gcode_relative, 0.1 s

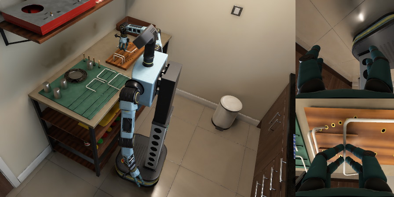R 452 -556 958, 1 3 -100, -7 -100 -3, 0, tips 18 -8 130, 19 9 131, -19 8 131, -19 -8 131. L -63 328 481, -31 -5 -95, 70 -68 -19, 112, tips 19 66 131, 19 -66 131, -19 -66 131, -19 66 131. Base. Camera -236 1053 2128, 17 -68 -72, -94 -33 10

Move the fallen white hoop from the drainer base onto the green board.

T1 G91 G1 X-0.1 Y13.6 Z4.9 A0.1 B-0.2 C-3.4 S0.0
